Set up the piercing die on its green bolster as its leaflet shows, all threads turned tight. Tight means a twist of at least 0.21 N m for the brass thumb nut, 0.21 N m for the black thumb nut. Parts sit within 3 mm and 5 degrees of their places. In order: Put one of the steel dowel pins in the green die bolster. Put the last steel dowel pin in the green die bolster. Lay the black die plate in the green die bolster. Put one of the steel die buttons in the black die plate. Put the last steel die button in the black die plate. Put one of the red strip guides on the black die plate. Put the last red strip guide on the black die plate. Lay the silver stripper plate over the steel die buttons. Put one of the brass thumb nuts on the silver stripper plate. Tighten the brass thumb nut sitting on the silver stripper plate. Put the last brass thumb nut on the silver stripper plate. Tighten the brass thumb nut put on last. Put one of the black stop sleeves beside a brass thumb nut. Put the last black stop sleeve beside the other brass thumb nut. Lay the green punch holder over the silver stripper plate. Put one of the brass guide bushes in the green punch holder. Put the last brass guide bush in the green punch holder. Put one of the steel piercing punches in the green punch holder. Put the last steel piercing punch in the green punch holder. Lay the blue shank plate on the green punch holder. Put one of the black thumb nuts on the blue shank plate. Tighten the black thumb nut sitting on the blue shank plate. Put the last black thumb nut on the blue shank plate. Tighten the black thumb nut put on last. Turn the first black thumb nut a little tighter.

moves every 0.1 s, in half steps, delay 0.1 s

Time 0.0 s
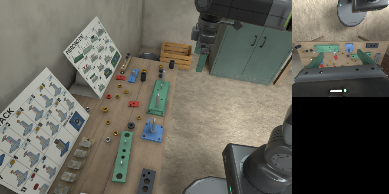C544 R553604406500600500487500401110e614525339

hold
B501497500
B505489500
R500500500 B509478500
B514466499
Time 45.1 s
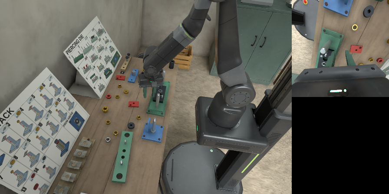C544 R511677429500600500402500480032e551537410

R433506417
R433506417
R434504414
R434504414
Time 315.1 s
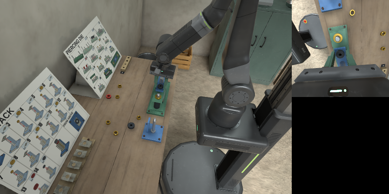C544 R526666438500600500402500518034e570530412

R502498499500384500500
R502500499500384500500
R502500499500386500500
R502500499500386500500
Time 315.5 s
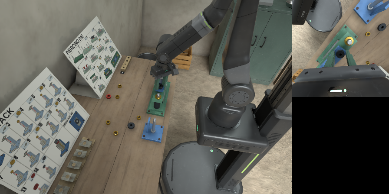C544 R526666437499600500423500437034e571530412

R501500502500384500500
R501500502500384500500
R500498500500386500500
R502498499502386499500
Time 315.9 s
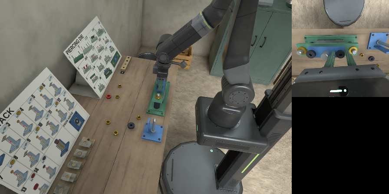C544 R526666438500600500497500400034e571530412

R502500499503384501500
R500500500500384500500
R500498500500384500500
R500500500500384500500
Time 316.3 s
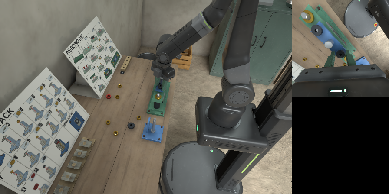C544 R526666438500600500574500433034e571530412

R502500499500386500500
R502500499500386500500
R502498499501384502500
R500498500501384502500
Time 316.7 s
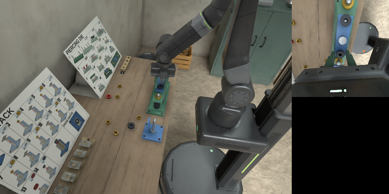C544 R526666438500600500599500513034e570530412

R500500500500388500500
R502500499500402500500
R502500499500420500483
R502498499500446500500
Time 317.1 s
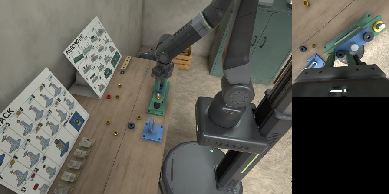C544 R526666438499600500562501579034e571530412

R500500500500468500500
R500500500500484500500
hold
hold
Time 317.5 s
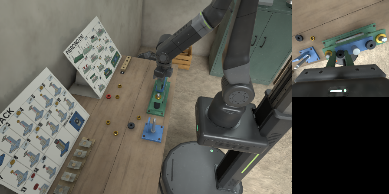C544 R526666438500600500543500590027e570530412

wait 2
R500498500500530500500
R500498500500562500500
R500498500500588500500
R500498500500604500500
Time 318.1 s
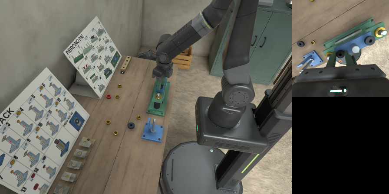C544 R526666438500600500556500583026e571530412

R500498500500614500500
R500498500500616500500
R500498500500616500500
R500498500500614500500
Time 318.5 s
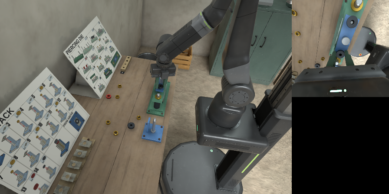C544 R526666438500600500600500508026e571530412

R502498499500614500500
R502498499500616500500
R502498499500616500500
R502498499500616500500
